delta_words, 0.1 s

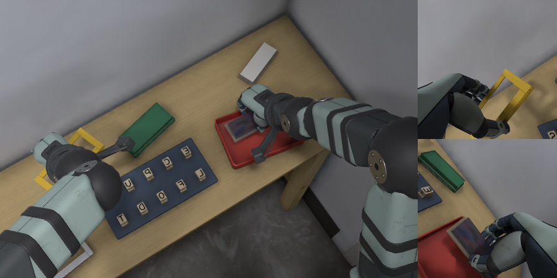R 86 1019 424, -1 100 1, -57 -1 82, 29, tips 13 16 105, 18 58 105, 4 57 105, -10 56 102. L -244 941 308, 0 100 0, 74 0 -67, 50, tips 12 -7 105, 17 -70 108, 3 -68 106, -11 -68 102. Base. Camera 1883, 0 94 35, 100 0 0

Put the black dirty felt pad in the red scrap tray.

R right 18 down 14 away 1 cw 2 close 15t500515497i499493499m500496499r500497499 L right 0 close 15t502459489i500514499m501524492r500503500 B500500500
